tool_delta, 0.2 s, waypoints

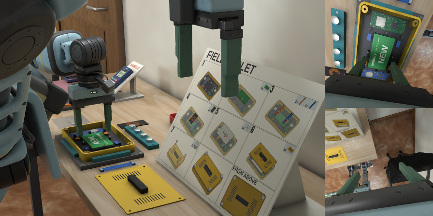R 52 182 696, 0 100 -1, 42 -1 -91, 110. L -196 476 1322, 0 100 0, -90 0 -43, 67. Base. Camera 1283, -1 31 95, 100 3 0

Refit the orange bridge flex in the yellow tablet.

R500500500 L466501482500500500528 B500500500
